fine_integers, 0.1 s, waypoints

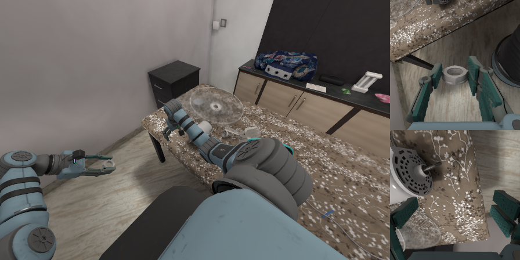R 463 -369 130, 15 -15 -98, 39 92 -8, 120. L 519 -21 201, -11 -63 -77, -87 43 -23, 45. Camera 72 -60 702, 43 -51 -74, -76 -65 0
46296,-36904,12979,5830,28994,-1783,11967,51888,-2125,20054,12856,-22612,7321,4529

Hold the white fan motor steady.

45691,-39605,12736,9429,28079,-2519,11969,51884,-2068,20113,12995,-22500,7261,3651
